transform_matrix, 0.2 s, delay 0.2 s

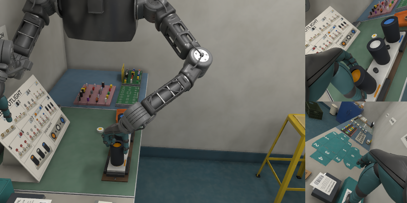R 679 -162 1163, 0 0 -100, 100 0 0, 96, tips 15 -12 123, 21 106 124, 4 106 125, -13 107 122. L 436 131 933, 0 0 -100, 53 85 0, 68, tips 15 -5 124, 24 -88 126, 7 -88 125, -10 -40 66. Base. Camera 1300 267 1626, -88 0 -48, -3 100 5
right matrix: 0.000 1.000 0.001 0.679 1.000 0.000 -0.001 -0.162 -0.001 0.001 -1.000 1.163; gripper: 0.096; thumb: 0.015 -0.012 0.123; index: 0.021 0.106 0.124; middle: 0.004 0.106 0.125; ring: -0.013 0.107 0.122
left matrix: -0.849 0.528 -0.001 0.436 0.528 0.849 -0.003 0.131 -0.001 -0.003 -1.000 0.933; gripper: 0.068; thumb: 0.015 -0.005 0.124; index: 0.024 -0.088 0.126; middle: 0.007 -0.088 0.125; ring: -0.010 -0.040 0.066
base: 0.000 0.000 0.000

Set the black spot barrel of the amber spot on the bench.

right matrix: -0.001 1.000 0.000 0.679 1.000 0.001 0.000 -0.162 0.000 0.000 -1.000 1.163
left matrix: -0.091 0.996 0.002 0.436 0.996 0.091 -0.001 0.130 -0.002 0.002 -1.000 0.932; ring: -0.010 -0.041 0.065
